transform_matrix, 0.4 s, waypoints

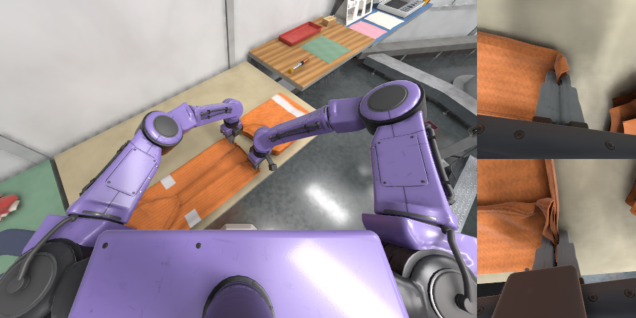R 442 -83 815, -4 5 -100, 64 -77 -7, 8. L 590 39 816, -4 5 -100, 64 -77 -6, 4. Base. Head 0 62. Camera 112 0 1500, 47 0 -88, 0 -100 0
right matrix: 0.769 0.638 -0.039 0.442 0.639 -0.767 0.052 -0.083 0.003 -0.065 -0.998 0.815; gripper: 0.008
left matrix: 0.771 0.636 -0.035 0.590 0.637 -0.769 0.052 0.039 0.006 -0.062 -0.998 0.816; gripper: 0.004
base: 0.000 0.000 0.000
head: 0.001 1.083

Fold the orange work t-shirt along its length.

right matrix: 0.769 0.638 -0.043 0.440 0.640 -0.767 0.052 -0.081 0.000 -0.067 -0.998 0.816
left matrix: 0.771 0.636 -0.039 0.588 0.637 -0.769 0.053 0.042 0.004 -0.066 -0.998 0.817
head: -0.001 1.082
